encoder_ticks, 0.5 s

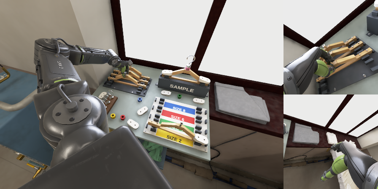R joints 94 27 -65 87 -120 96 -129, 579 -113 399, 0 0 -100, 100 0 0, 96, tips 15 -12 123, 21 106 124, 4 106 125, -13 107 122, -28 104 102. L joints 82 92 -113 75 77 -26 33, 378 692 83, 0 0 -100, -81 -58 0, 8, tips 15 -34 124, 25 -57 126, 7 -58 125, -10 -40 60, -21 -40 54. Torso joints 469. Base. Head 54 48. Camera 69 67 640, 39 54 -74, 81 -59 0
3118,2358,1313,3037,688,3143,586,96,15,-12,123,21,106,124,4,106,125,-13,107,122,-28,104,102,2985,3094,761,2900,2922,1752,2427,8,15,-34,124,25,-57,126,7,-58,125,-10,-40,60,-21,-40,54,469,0,0,2048,2663,2591

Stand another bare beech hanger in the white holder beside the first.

3118,2359,1313,3037,688,3142,585,96,15,-12,123,21,106,124,4,106,125,-13,107,122,-28,104,102,2985,3094,763,2905,2913,1748,2436,0,17,-51,118,22,-46,122,6,-51,122,-10,-42,56,-21,-41,51,469,0,0,2048,2663,2591
